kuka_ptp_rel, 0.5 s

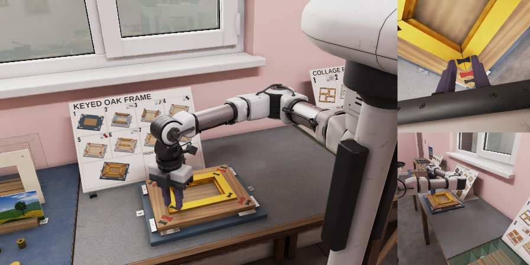R joints 4 86 -90 113 -94 91 153, 519 363 61, -1 1 -100, -71 -71 0, 27. Torso joints 622. Base. Camera -177 466 613, 87 -23 -44, -28 -96 -5

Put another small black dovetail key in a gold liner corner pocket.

PTP_REL {A1 0.01, A2 -0.27, A3 -0.40, A4 -0.07, A5 -0.39, A6 -0.27, A7 -0.06}
GRIP(12.9)
